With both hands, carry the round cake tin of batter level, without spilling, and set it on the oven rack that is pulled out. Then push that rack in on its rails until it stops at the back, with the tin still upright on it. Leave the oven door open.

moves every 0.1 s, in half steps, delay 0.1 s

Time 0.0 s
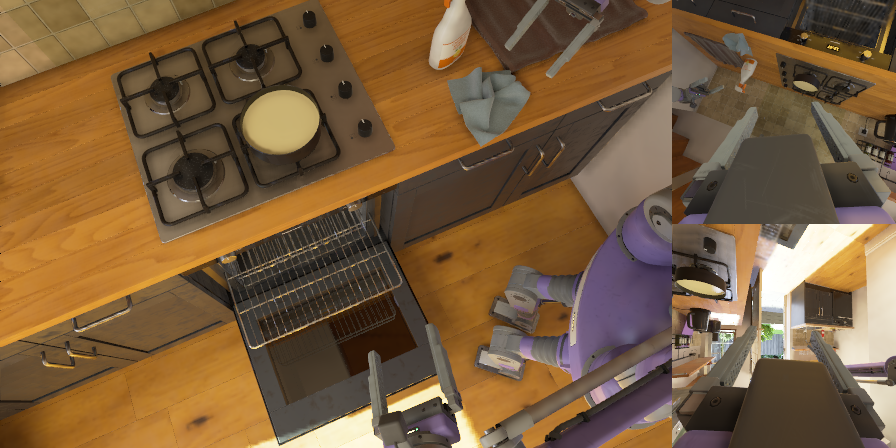C570 R574688389438550439567493426080e656657332 L511673266492553585416542466080e608659256

hold
R500508500 L500508500
R502522499e502520499 L502524499e502520499
R502538499e502540501 L502538499e499542496
R502542499e502550501 L502540499e496554495
R501532498e501546502 L502530499e494548495
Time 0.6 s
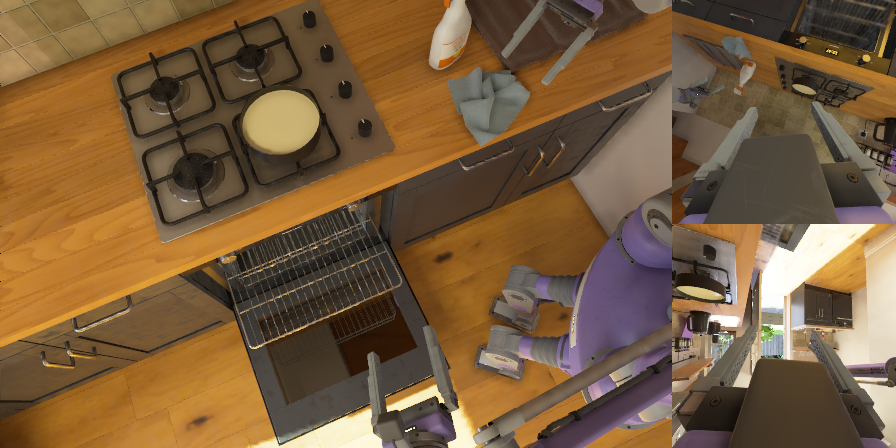C570 R574694389438550439567492426080e656661332 L511680266492553585416542466080e608663256

R496522501e501530502 L496522501e497532497
hold
R498500501
hold
hold
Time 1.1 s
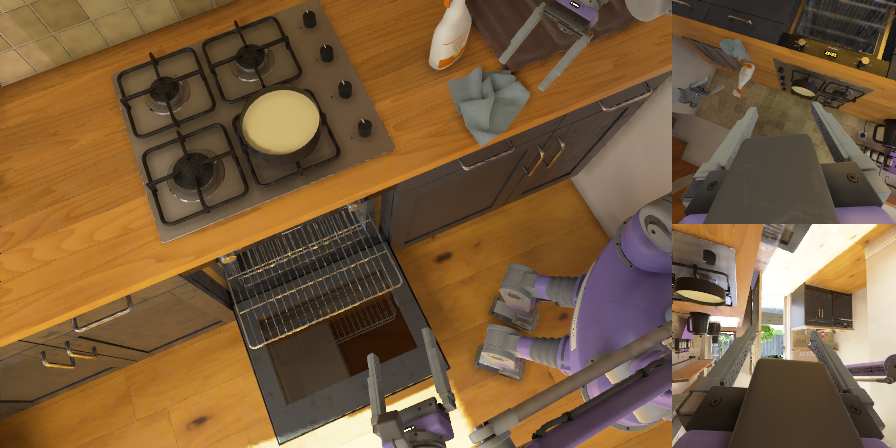C570 R573698389438550439567493426080e656667332 L511683266492553585416542466080e608670255

hold
R489504499504496499460 L496506516497506503460
R477508499510492497460 L493514533492512509460
R460514500518488497460 L487524552486518515460
R448520499524482495465 L482530570482526522460
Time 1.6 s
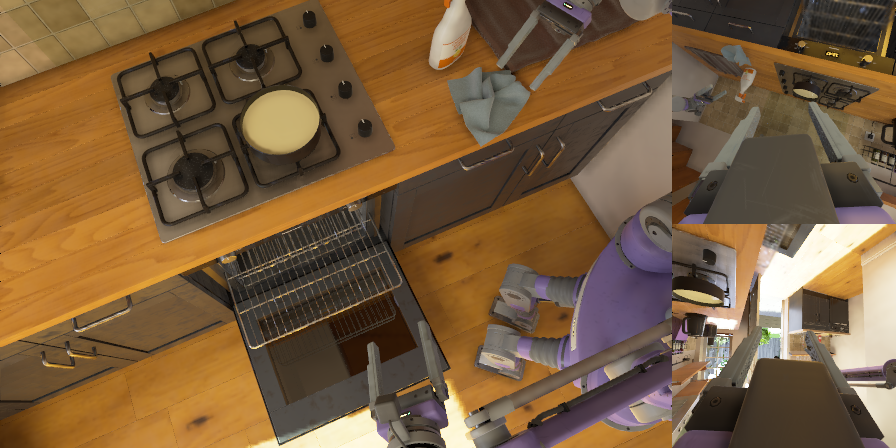C570 R570699388441554440570495428057e656667334 L510685271495556583412537469065e607670255

R437524498530476495500 L476536587477534528472
R427526501535474498500 L470542595475538533500
R423528503539474498500 L469544597476542537500
R424528504542472500500 L467542598477544541500
R422528505542470502500 L465542598477546542500
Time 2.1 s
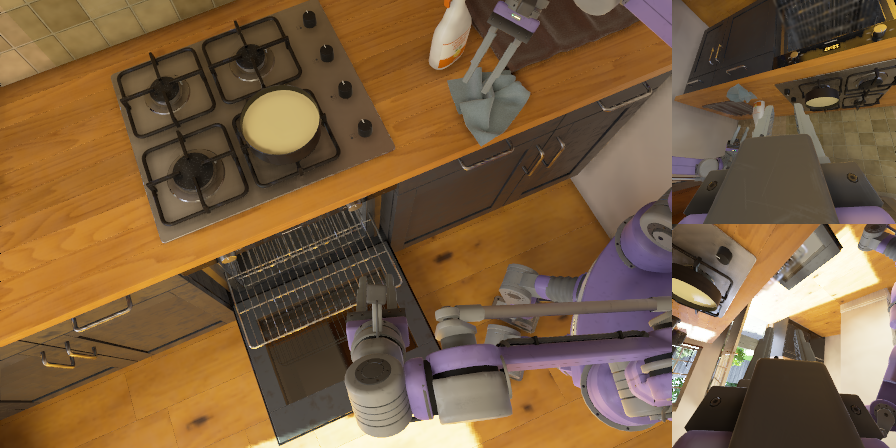C570 R549706388458576450586515451029e647669347 L502697298502574567400501503029e600673259

R421528508541470504500 L463542597478546544500
R419528510544470506500 L460542596478546544500
R420528512544468507500 L460540594479548546500
R421526514545468509500 L457540591479548548500
R421526516545468509500 L454540587482546550500
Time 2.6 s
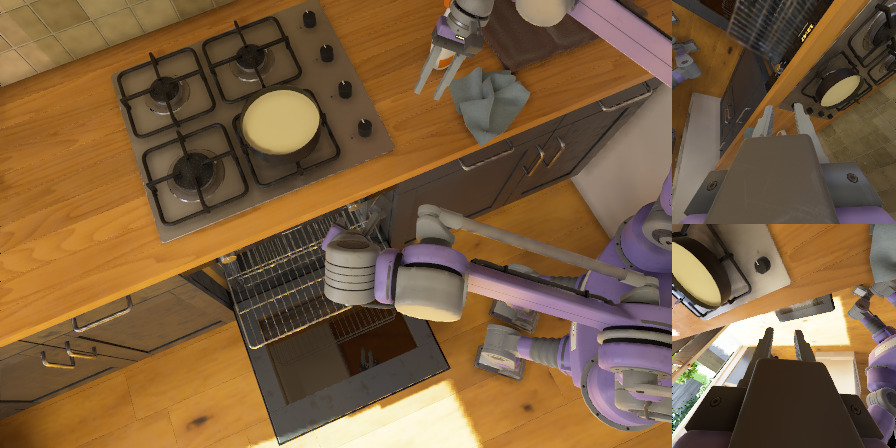C570 R530713391466589470594531484029e637673353 L492707321496585552416469544029e591677265

R422526518545468511500 L453538586482546550500
R420526520545468511500 L452536584482546550500
R420524520545470511500 L450534582482544550500
R421524522546470513500 L447534579480544552500
R422524524546468513500 L446534575480542552500
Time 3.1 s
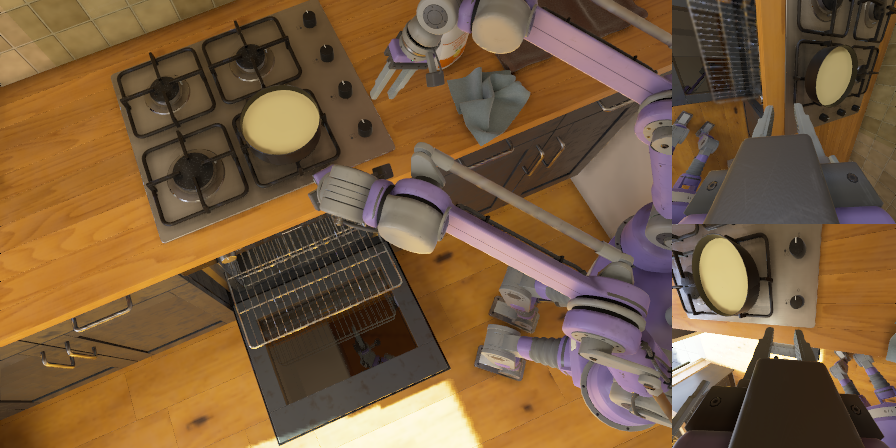C570 R506721397460592501587537532029e623680355 L477718347473587541469452582029e584685277

R422522526546468513500 L445532573480542552500
R423522530547468511500 L442530570478542553500
R424524532547470511500 L439528567478540553500
R424524532548470513500 L438528563477538553500
R426522533549470510500 L438526557477536553500
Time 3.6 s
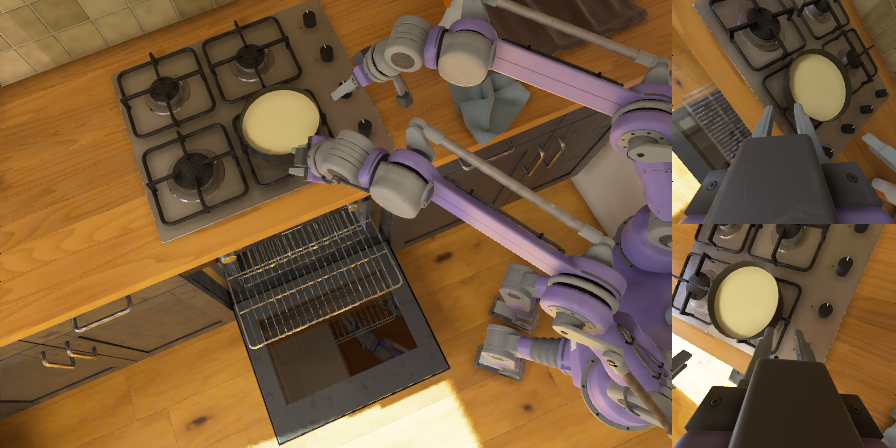C570 R484727405447581526568523570029e615685355 L461727365448576539525469592029e580691286

R435518533545474509500 L442522549478532551500
R444516530538478509500 L447520539480526544500
R460514525529484506500 L461514529485520532500
R472510517520490502500 L474508518490514522500
R486504509511494501500 L488504508493506512500
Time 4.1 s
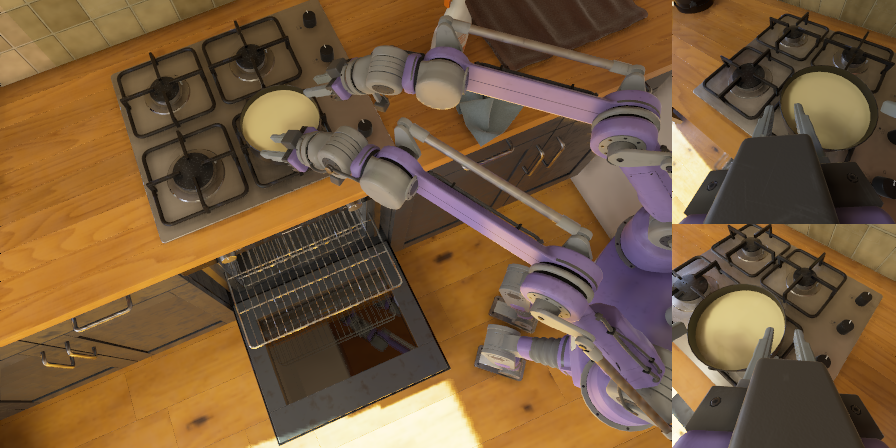C570 R471731411437567538553502585029e610689355 L449731375433562542551497586029e576697290

L496502501
hold
hold
R493508504 L492508502
R485516511 L484516509
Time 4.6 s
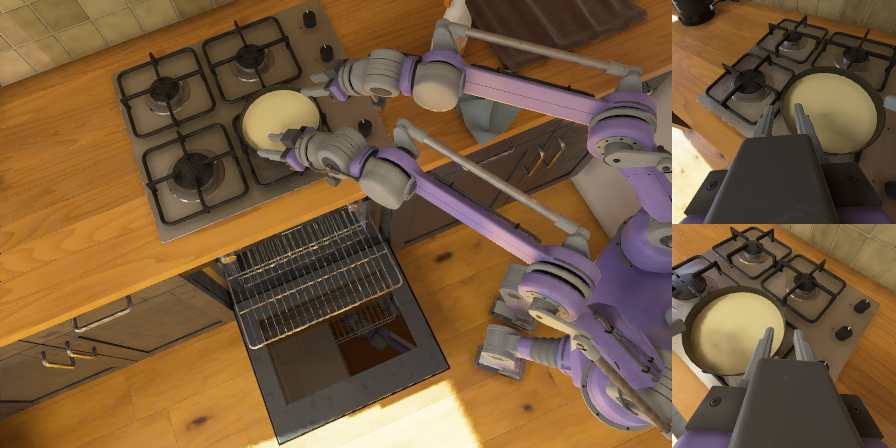C570 R470732412436566539552500586029e608691356 L447732376431560541552500585029e575699291

R476524516 L475524514
R474530516 L473528515
R479530513 L476528511
R484526509 L482526510
R489524505 L489524505
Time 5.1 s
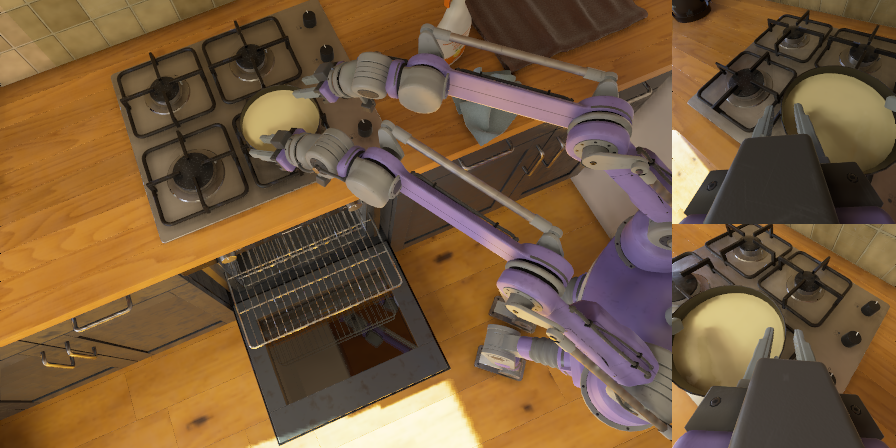C570 R464739416436566539552500586029e602698358 L441739379432560541552500586029e569709295

R491522505 L493520504
L496512501
hold
L500500500
hold
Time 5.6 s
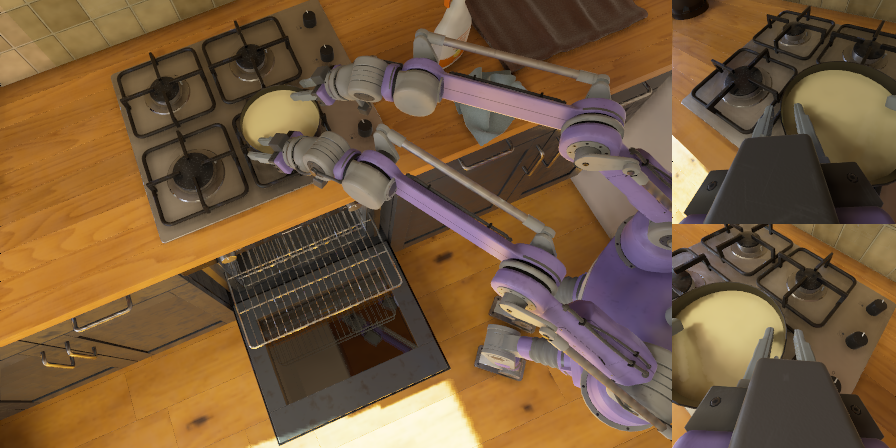C570 R463742417436566539552500586029e601700359 L440742379431560541552500586029e568711296

R500502500500500500470 L500500500500500500471
hold
L500500500
hold
hold
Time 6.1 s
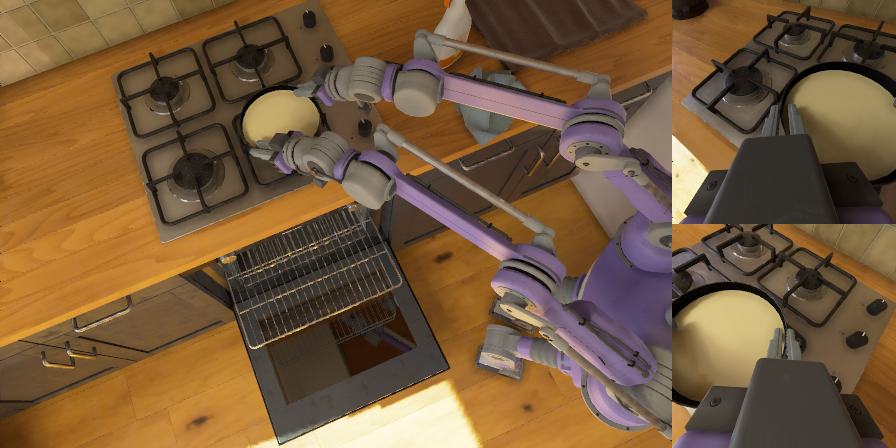C570 R463742416436566539552500586003e601700359 L440742380432560541552500585003e568711296

hold
R501500502502500499500
hold
L500500500498500501500
hold
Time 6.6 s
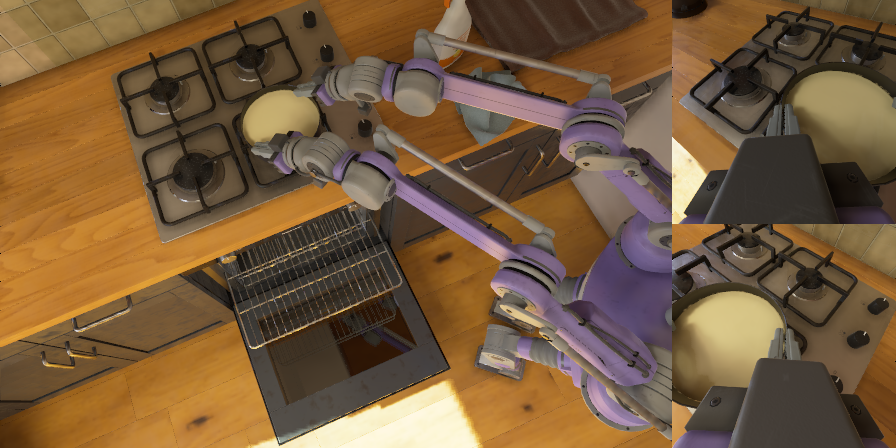C570 R463742416435566538552501585002e601700359 L440742380432560542552499585003e568711296

hold
hold
hold
hold
hold
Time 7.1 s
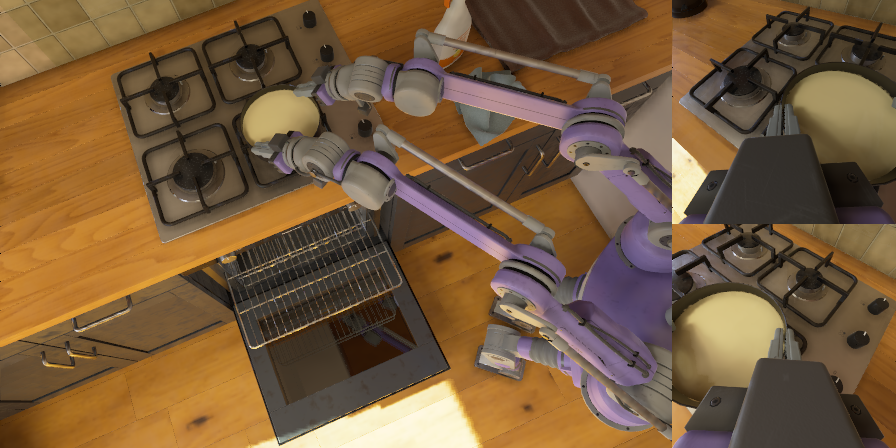C570 R463742416435566538552501585002e601699359 L440742380432560542552499585003e568711296

hold
hold
R502490499 L499492498
R502480499 L499482498
R503470497 L501470496
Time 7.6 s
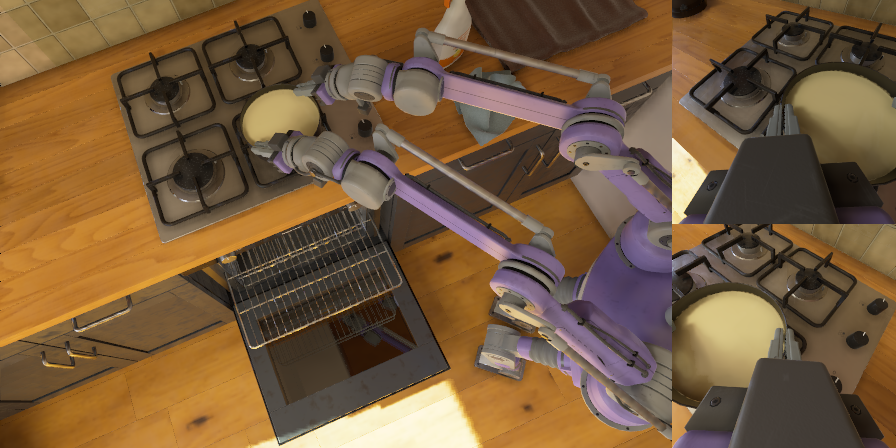C570 R463741417436566539552501585002e602699359 L440741380432560542552498585003e568711296

R505466494 L502466493
R506468492 L503468491
R506474492 L503474491
R505484494 L502484493
hold
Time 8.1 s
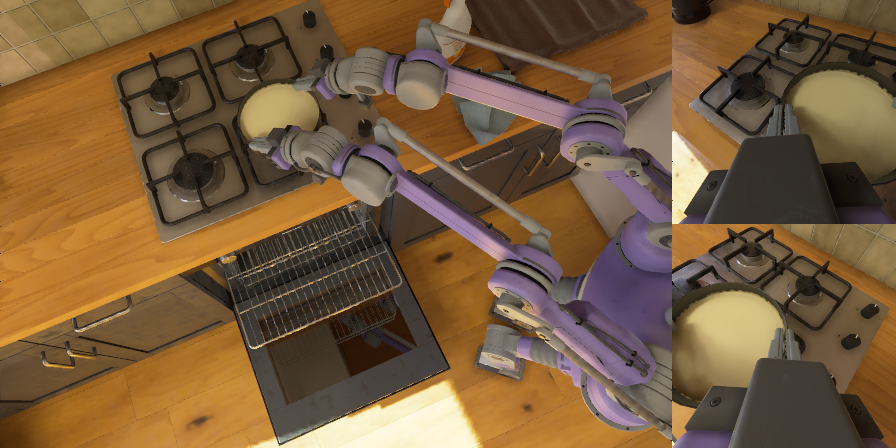C570 R463734415436566539552501585002e602699358 L441734378432560542552499585003e568712296

L501498498
hold
hold
hold
hold
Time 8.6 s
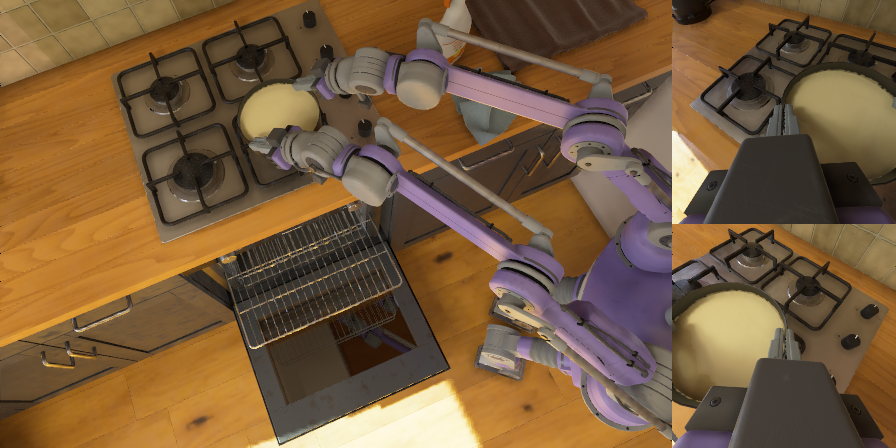C570 R463734415435566538552501585002e602699358 L441734378432560542552499585003e568712296

hold
R504496499
hold
hold
R506496486 L504496484
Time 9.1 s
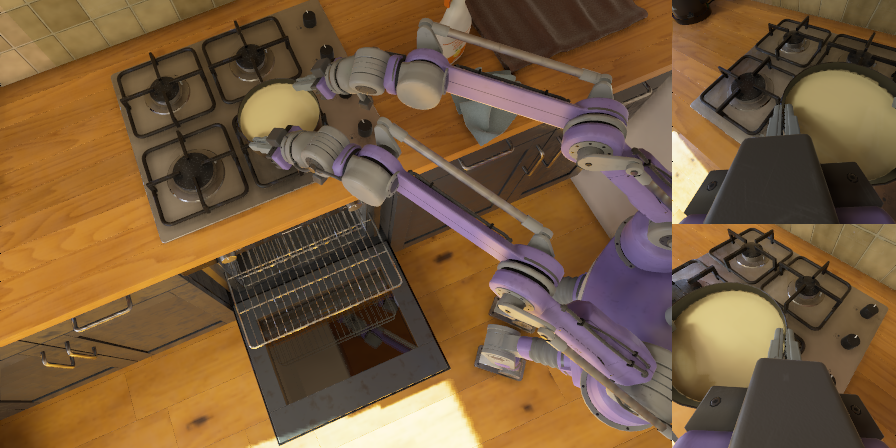C570 R464734415436566539552501585002e602699358 L441734378432560542552499585003e568711296

R510496472 L508496470
R515494454 L513496452
R517494440 L516496437
R521494425 L520496421
R523494411502496499500 L524494409496498501500
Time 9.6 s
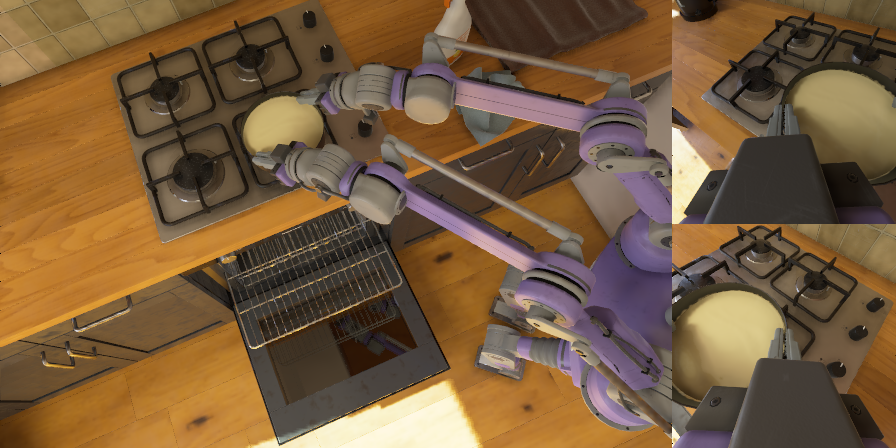C570 R467734402435566539552501585002e608690352 L444734365432560543552498585003e576694285

R527494404 L526494402496496501500
R528494401 L528496399
R526494402 L525496398
R526494400 L525496398
R526494402502496499500 L525496398498498501500
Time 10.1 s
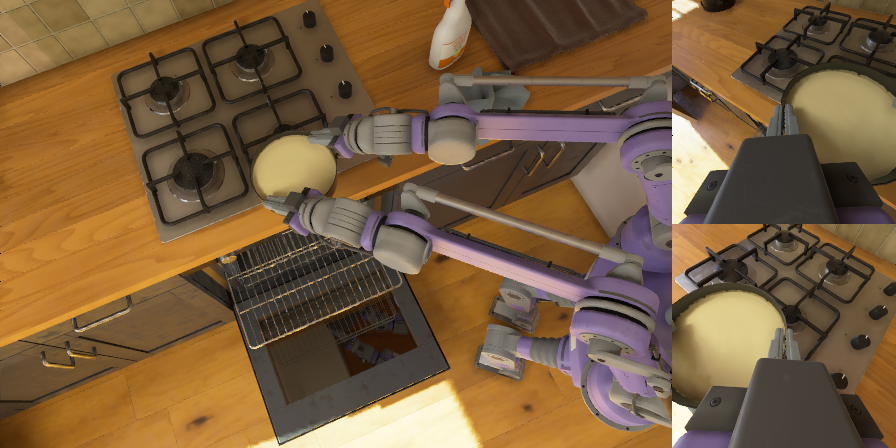C570 R473733378435566538551501586002e616683345 L451733341432560542551499586003e587682275

R526494402 L527496398496496501500
R526498402 L525498398
R525502403 L525504398
R523514403502496499500 L524516401
R522528408 L521528406498496501500
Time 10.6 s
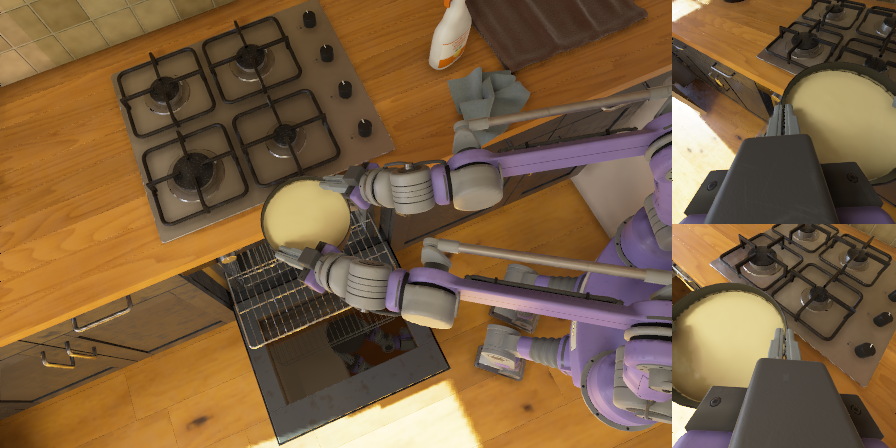C570 R480734351434566537550501587002e623678339 L458734314431560540550499587003e599674265

R518544421 L519544417
R513558433 L514560431
R508574450502498499500 L507574448496498501500
R504584465 L503584461
R502592479502498499500 L501592477496498501500
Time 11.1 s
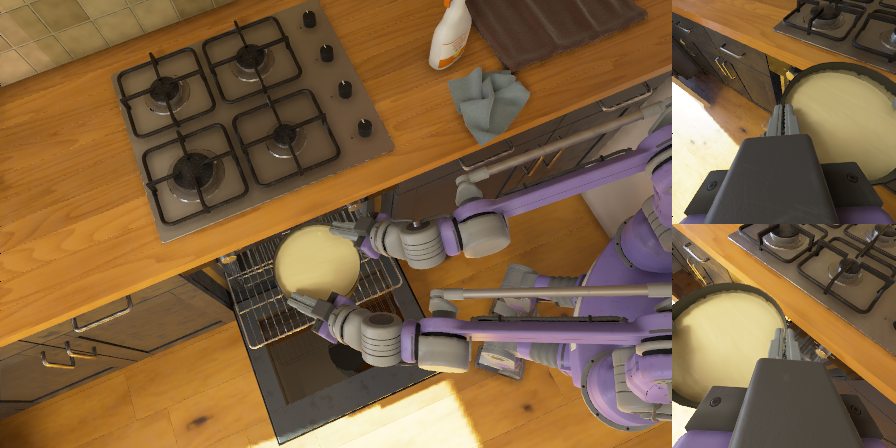C570 R483750333434566536549501587002e622678334 L462750295430560540548498587003e601672262

R499596490 L498598486
R497598497503498497500 L496600493496498501500
R494600500 L495600497
R494600502502498499500 L493598498496498501500
R496598501 L496598499
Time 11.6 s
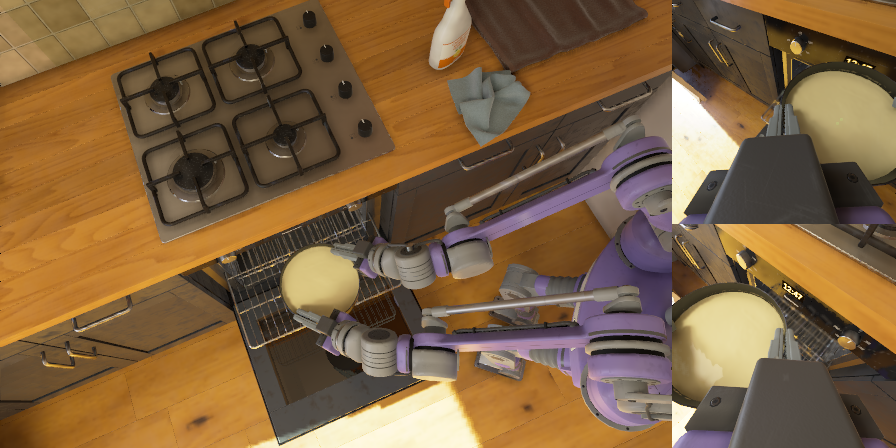C570 R481780330433566535547501588002e609688331 L461780292430560539547499588003e584681263

R496598501 L496600499
R496598501503498497500 L494600500
R493598504 L492598502
R491596511 L490598509496498501500
R488594522 L487596519
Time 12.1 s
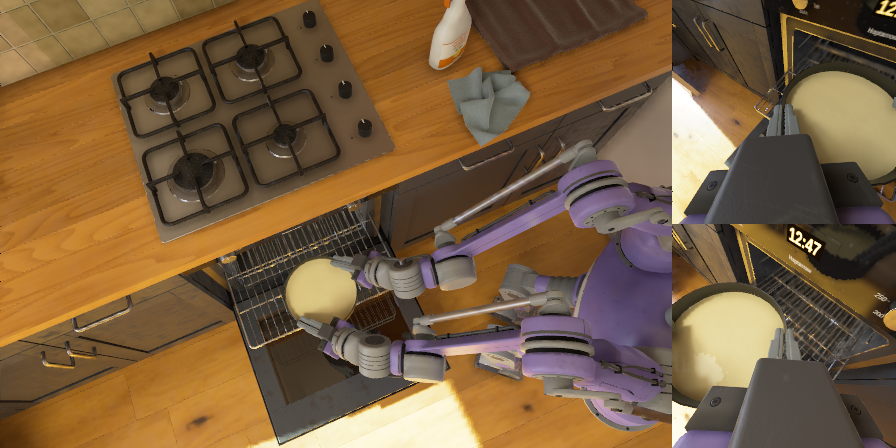C570 R479808332433566535547501588002e595703329 L459808294430560538547499588003e566697265

R486592529502498499500 L483590528
R483584541 L480582537
R479572548 L479574546498498501500
R480556550 L479558548
R483542547 L480542544
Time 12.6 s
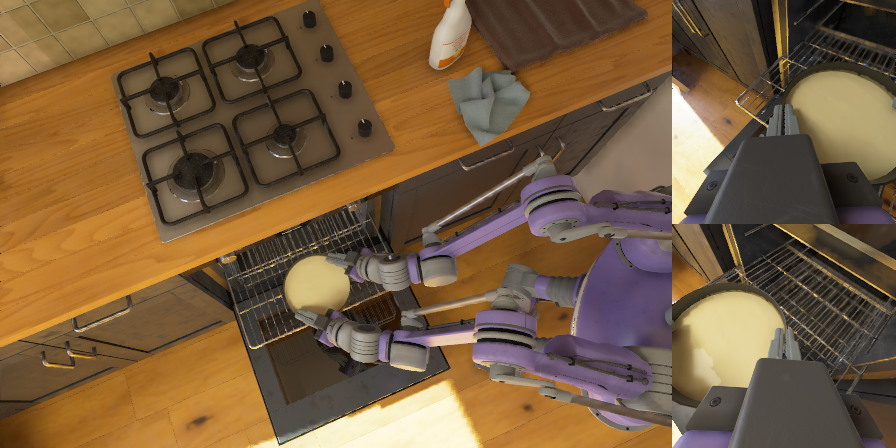C570 R473830343433566534546501589002e586721332 L453830304429560538546498589003e555717272

R486526538 L484528536
R490514528 L489516524
R496504514 L495506512
hold
R502494499 L499496498
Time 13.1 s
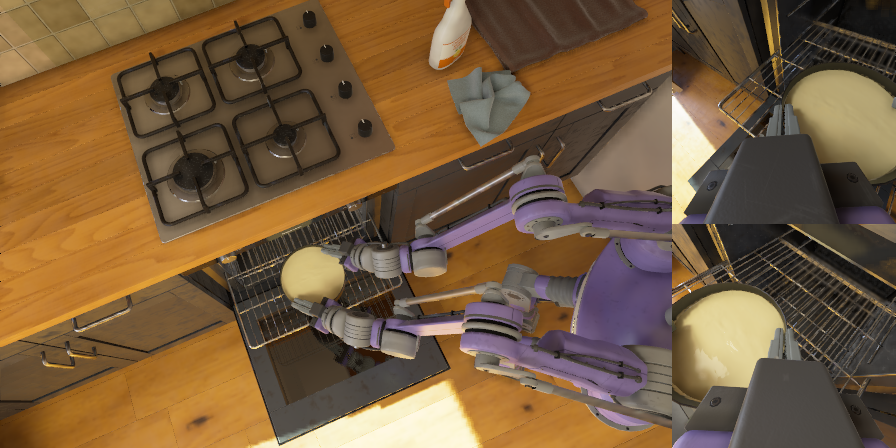C570 R471835349433566534546501589002e584726335 L451835311430560538546498589003e554722275

hold
hold
hold
hold
hold
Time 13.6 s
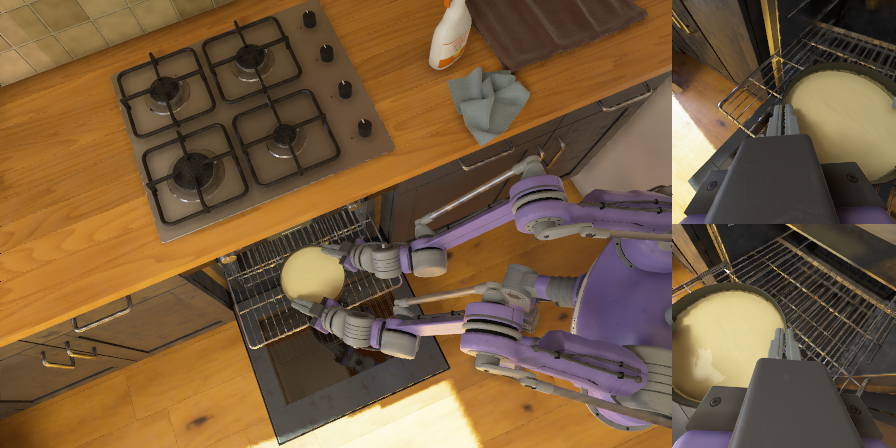C570 R471835349433566534546501589002e584726335 L451835311430560538546498589003e554722275

hold
hold
hold
hold
hold
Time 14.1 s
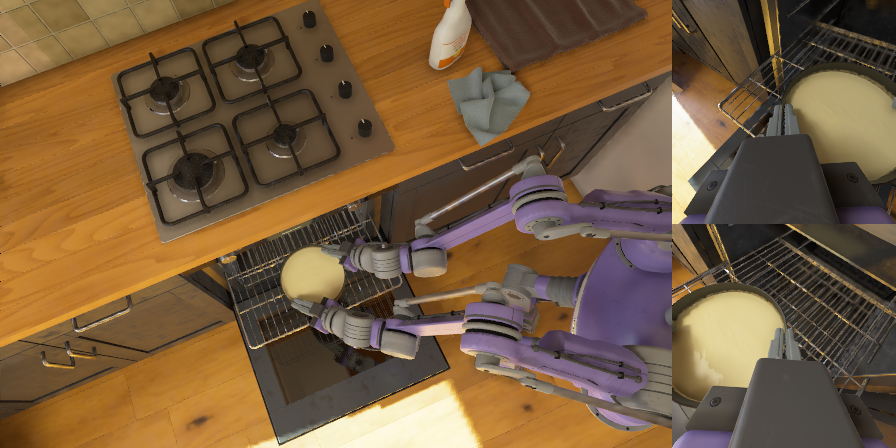C570 R471835349433566534546501589002e584726335 L451835311430560538546498589003e554722275

hold
hold
hold
hold
hold
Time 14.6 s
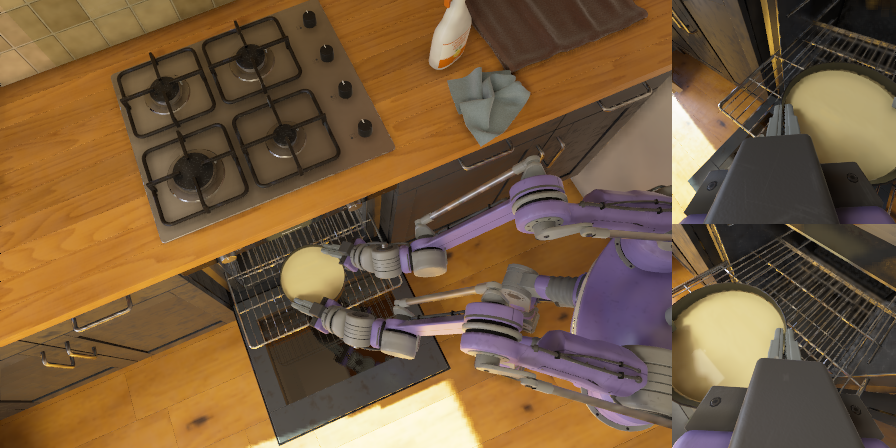C570 R471835349433566534546501589002e584726335 L451835311430560538546498589003e554722275

R500504506 L497506505
R498514513 L495514510
R496520514 L493520512
R497524511 L495524510
R499522509 L498522507
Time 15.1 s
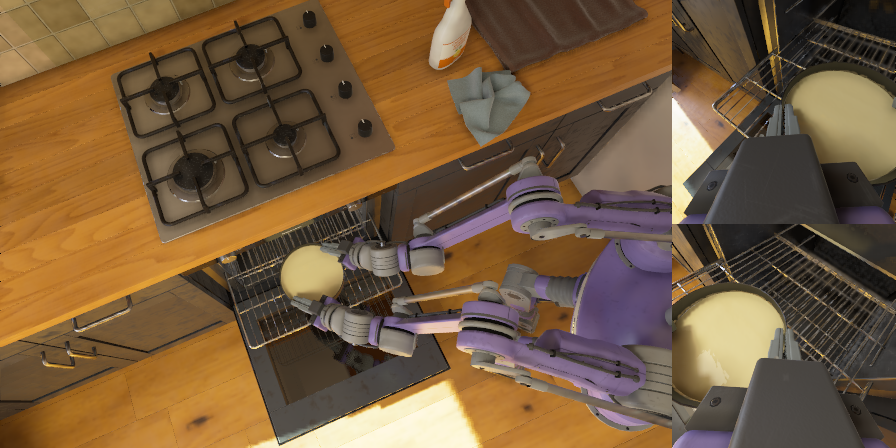C570 R470839351433566534546501589002e583729336 L450839313430560538546498589003e553725276

R500518506 L499518502
R501512504 L499514502
R502510501 L500510500
L499504498
hold
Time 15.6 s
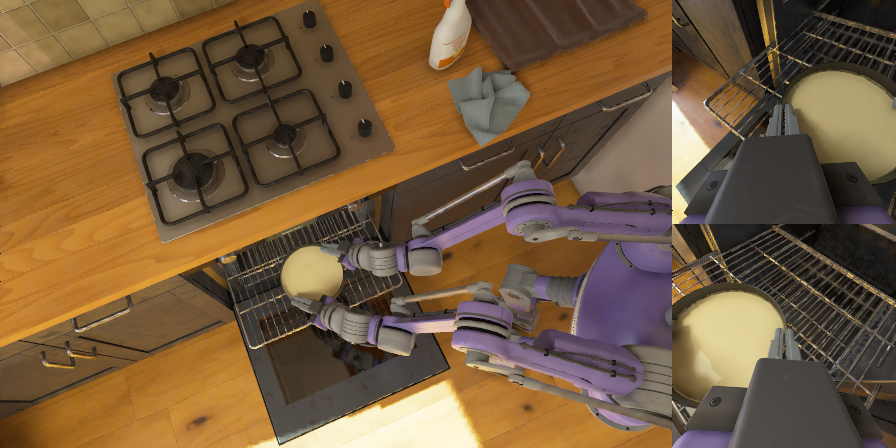C570 R469844352433566534546501589002e581734336 L449843314430560538546498589003e551730277

hold
hold
R502500499504498499524 L499502498496500501524
hold
R500498500502500499500
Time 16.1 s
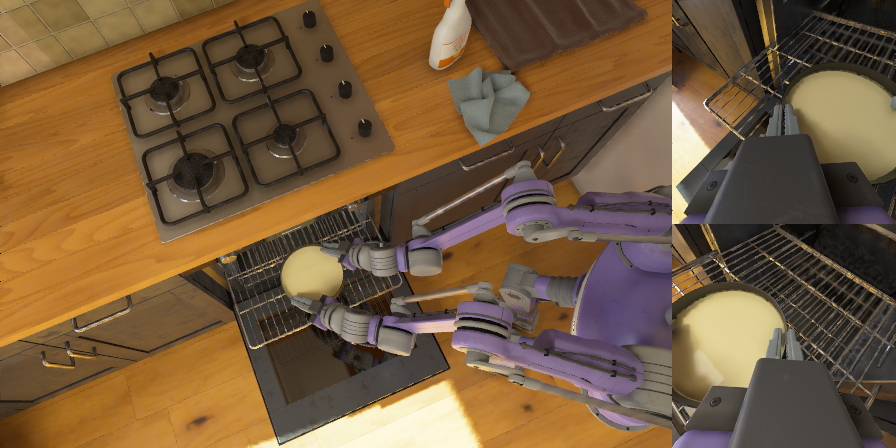C570 R470844352433566534546501589014e581734336 L449843314430560538546499589009e551730277

L500500500
R500500500
hold
R504492499 L504494499
R511480495 L507484496
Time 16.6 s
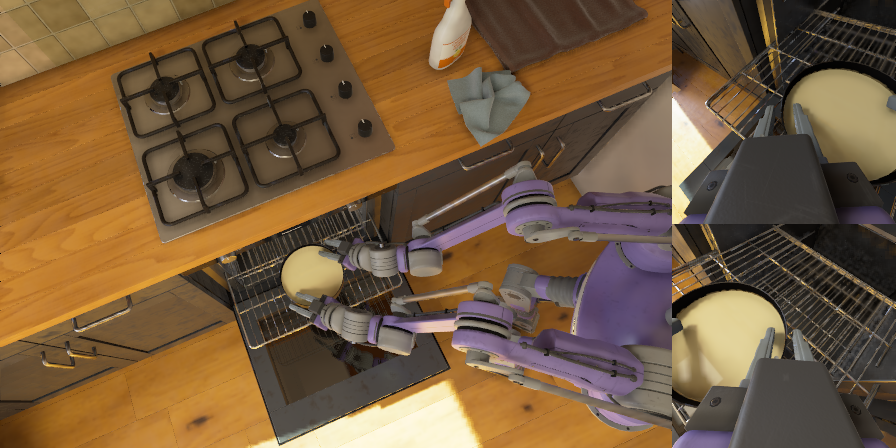C570 R470843352433566535546500589026e581734336 L449843314429560537546500589027e551730277

R522468483 L514468490
R532460467 L517456480
R539466450500502500500 L511454467
R543484437499504498500 L500462452
R544500432499508498500 L491468444
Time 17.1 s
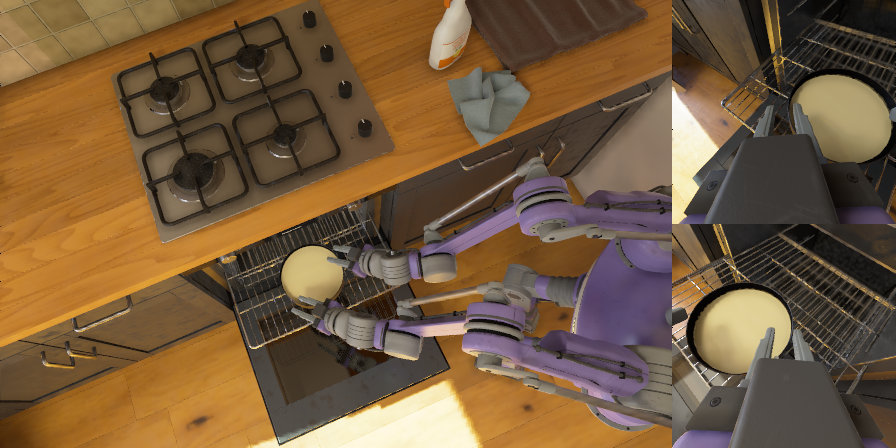C570 R479835342434566535547500588026e585722331 L452833306429560537546500589027e554720273

R543502430499512498500 L488472441
R545502430499516498500 L488472441
R547502429499518496500 L488472441
R545504430497520497500 L488474439
R545504430497520497500 L488474439
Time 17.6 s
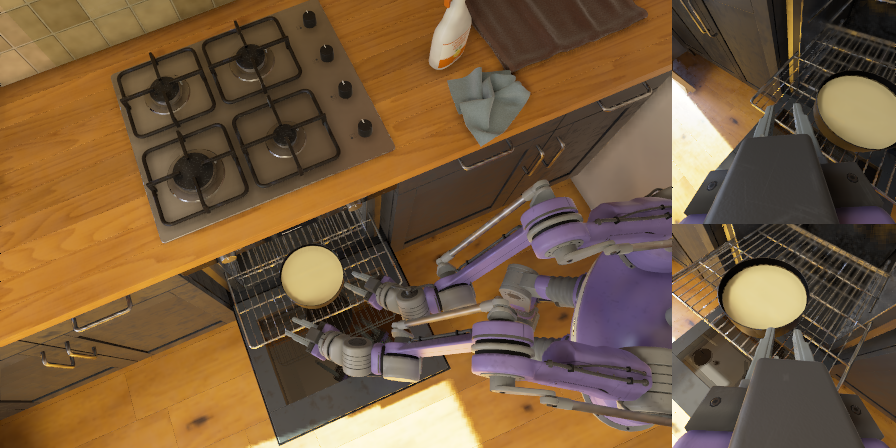C570 R490835324440567543558500582026e587721321 L449826292429560537546500589027e555715266

R545506430497520497500 L488474441
R545510430497520497500 L488474441
R538526440499518496500 L488474441
R530552455499516496500 L486472441
R518570476498512499500 L486474441
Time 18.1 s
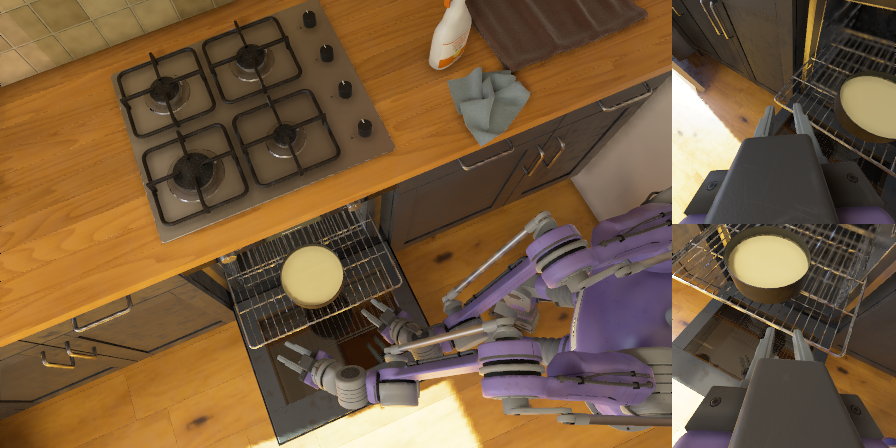C570 R502840307450570551572500570026e589724309 L446819275429560537546500589027e557710258

R506580494498510499500 L488474439
R499574509 L490476447
R494556521 L491480457
R489536526 L492484467
R488520529 L494488473
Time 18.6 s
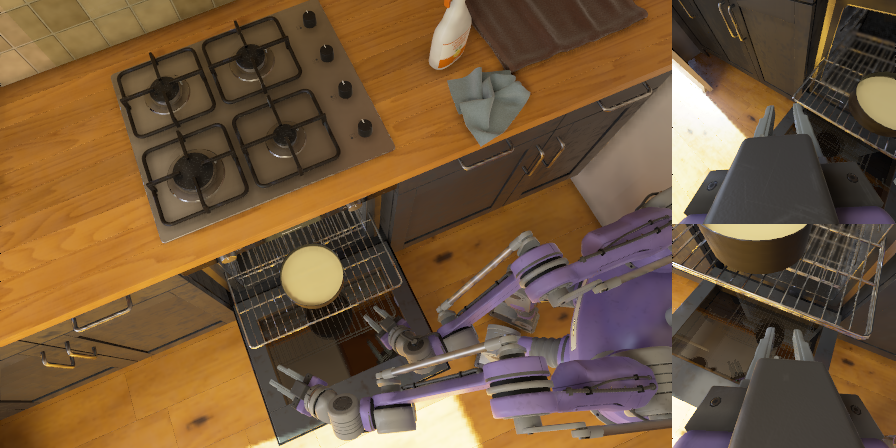C570 R502859308454571553576500565026e586742306 L443812261429560537546500589027e559707251

R490510522 L496492480
hold
R499500502
L500500500
hold
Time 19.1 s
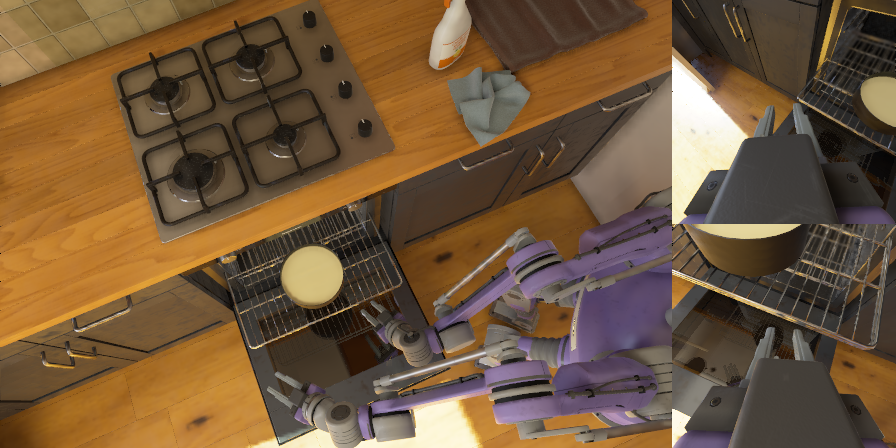C570 R501860311454571553576500566026e585743308 L443811258429560537546500589027e559707250

hold
hold
R498500499
hold
hold
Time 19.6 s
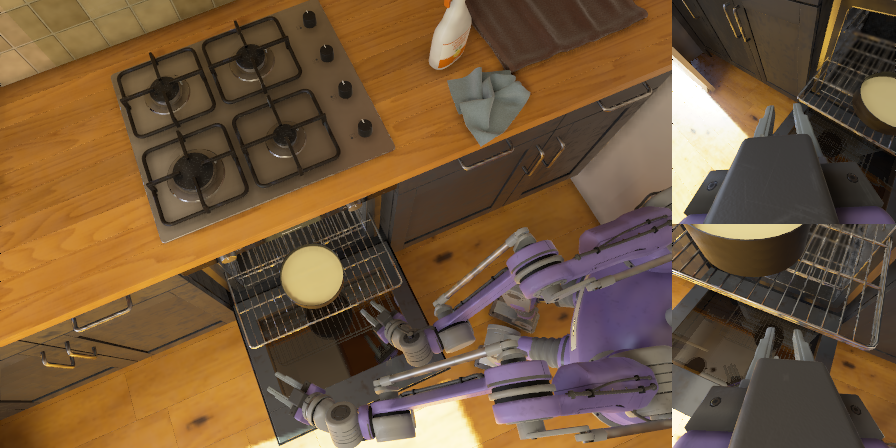C570 R500860311454571553576500566026e585743308 L443811258429560537546500589027e559707250

hold
R497500509
R495500516
R492500521
R490500522
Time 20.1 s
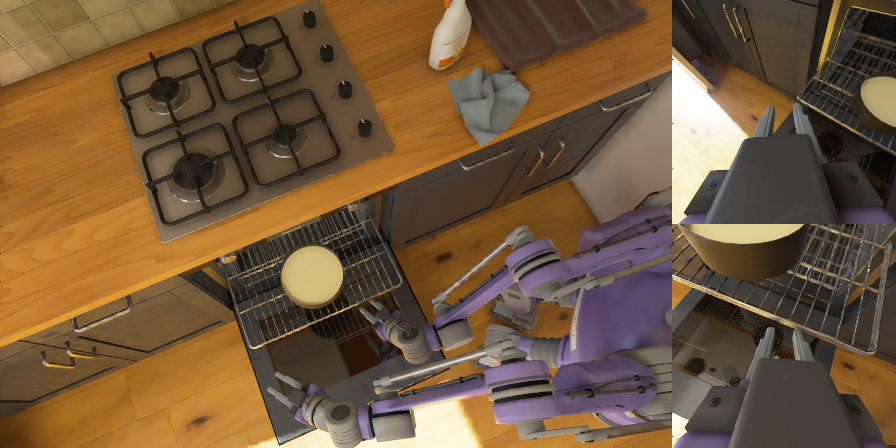C570 R500860313454571553575500566026e585743309 L443811258429560537546500589027e559707250

R487500531
R484500538
R479500548
R476500558
R475500562
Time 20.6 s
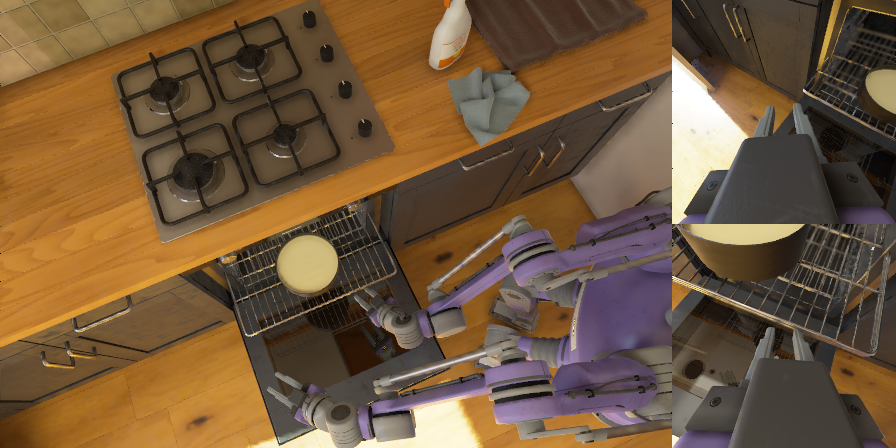C570 R495860325454571553576500565026e582743315 L443811258429560537546500589027e559707250

R474500565
R474500565
R474500565
R474500565
R474498565
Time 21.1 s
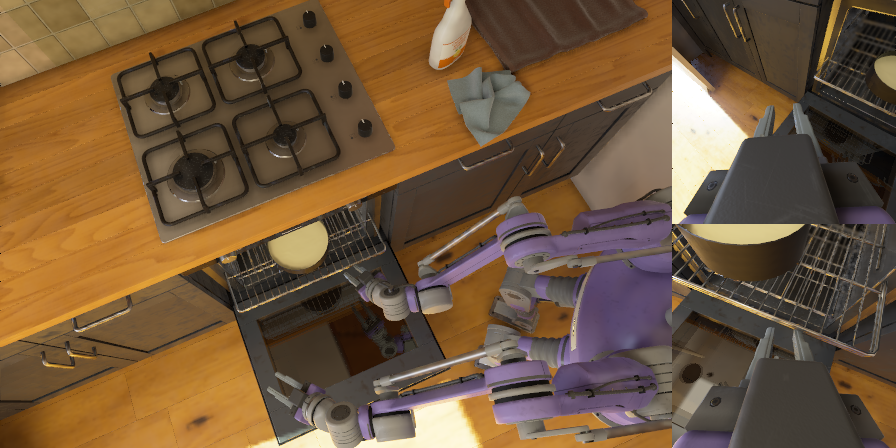C570 R487860343454571553576500566026e580745325 L443811258429560537546500589027e559707250

R475498562
R475498562
R474500565
R474498565
R476498560
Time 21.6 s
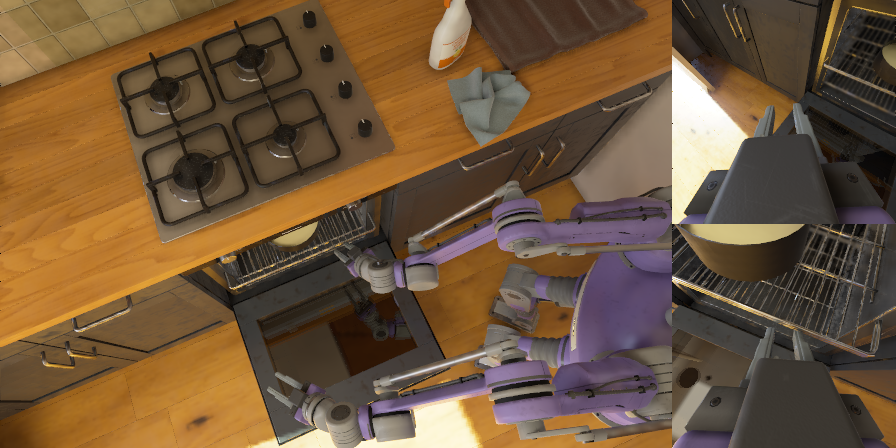C570 R481860358454571553575500566026e580747332 L443811258429560537546500589027e559707250

R478498553
R483498541
R487498531
R491498524
R493498519
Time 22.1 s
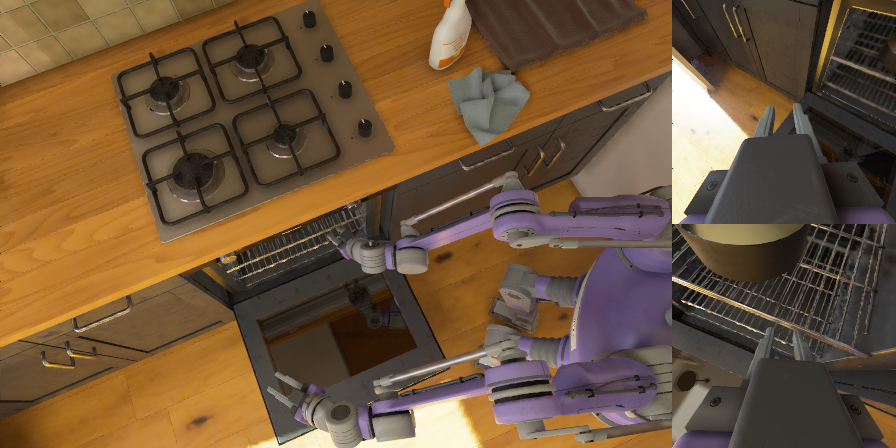C570 R476860370454571553576500565026e579750339 L443811258429560537546500589027e559707250

R494498514
R494500514
R494500514
R494498514
R495498512
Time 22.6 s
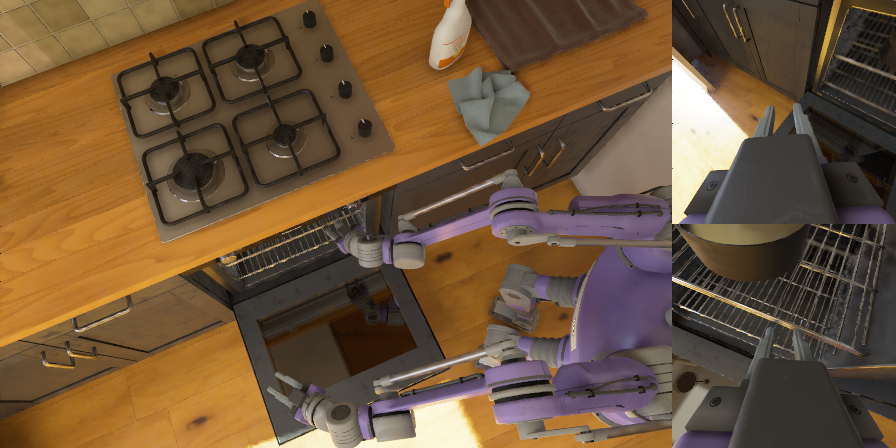C570 R474860374454571553576500565026e579752340 L443811258429560537546500589027e559707250

hold
hold
hold
R501498498
R511498480
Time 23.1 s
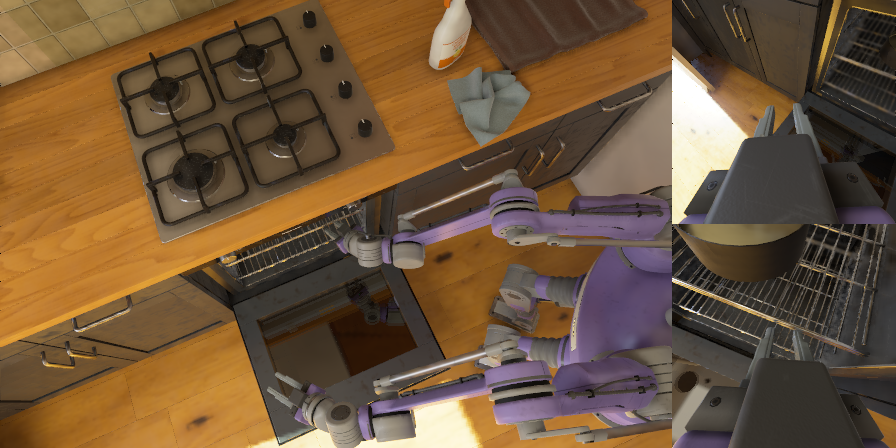C570 R474860374454571553576501565026e579752341 L443811258429560537546500589027e559707250

R525494453
R536490433
R544484424
R550480424
R552474425
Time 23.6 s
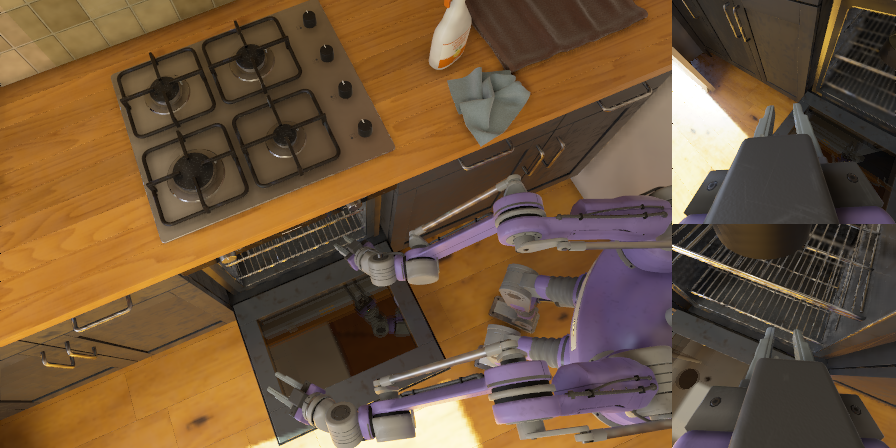C570 R483857359453571553575500566026e580745334 L443811258429560537546500589027e559707250

R556470429
R559466432
R557462434
R555462441
R551464449
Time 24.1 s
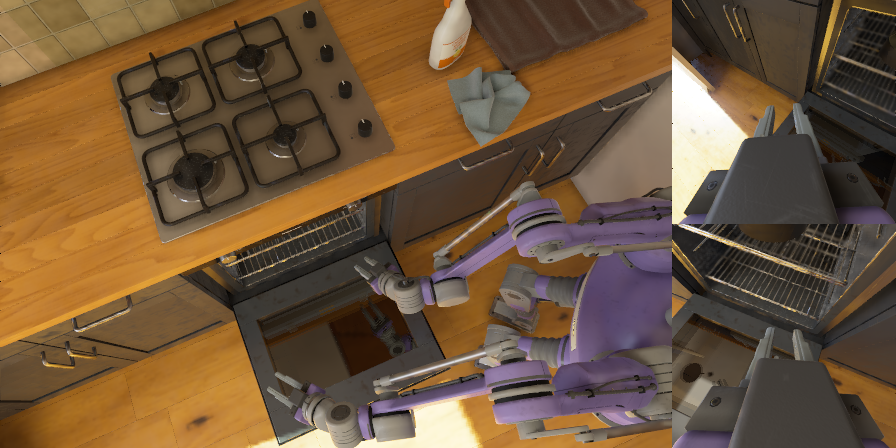C570 R500847339453571553575500566026e584728323 L443811258429560537546500589027e559707250

R541472462
R528480475
R513490488
hold
hold
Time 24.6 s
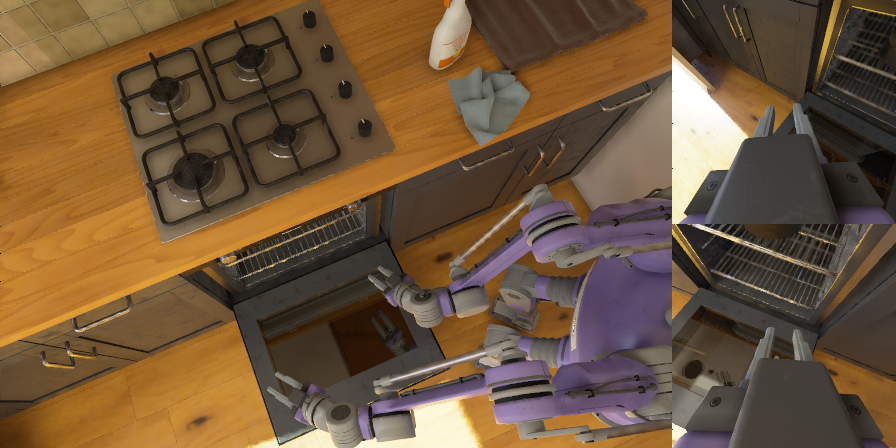C570 R507843332454571553575500566026e587722320 L443811258429560537546500589027e559707250

R500500500
hold
hold
hold
hold
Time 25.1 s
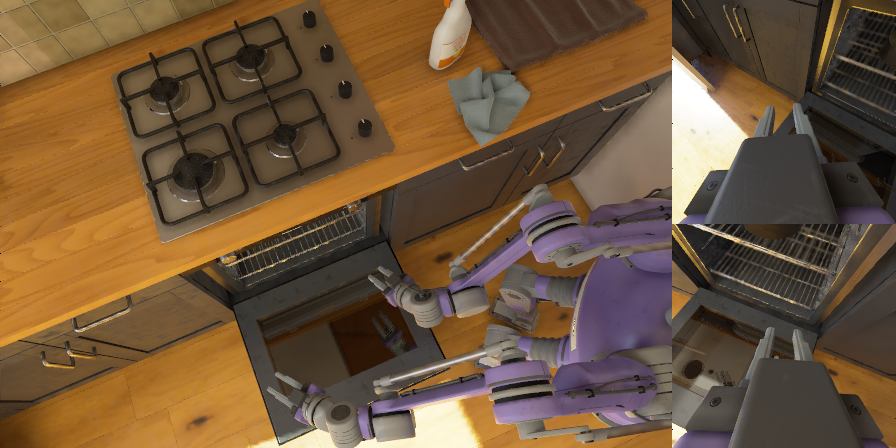C570 R507843332454571553576500566026e587722320 L443811258429560537546500589027e559707250

hold
hold
hold
hold
hold
